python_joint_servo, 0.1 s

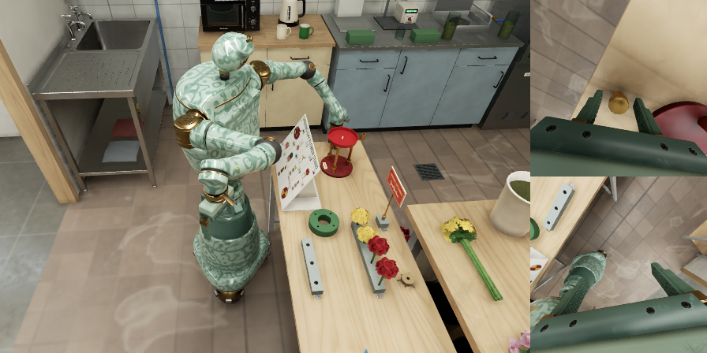R joints 95 -9 67 107 23 145 22, 333 -484 1242, 0 0 -100, 0 -100 0, 110. L joints 68 69 -115 70 110 -48 66, 353 565 827, 1 3 -100, 80 -60 -1, 54. Torso joints 437. Base. Camera 782 -1029 2118, -34 63 -70, 87 49 2
right.servo_j([1.664, -0.164, 1.171, 1.875, 0.395, 2.531, 0.383])
right.gripper.move(0.110)
left.servo_j([1.183, 1.206, -2.004, 1.218, 1.912, -0.831, 1.153])
left.gripper.move(0.054)
torso.move(0.437)
base.move(0.000, 0.000, 0.000)

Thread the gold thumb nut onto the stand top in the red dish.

left.servo_j([1.179, 1.203, -2.003, 1.213, 1.912, -0.827, 1.151])
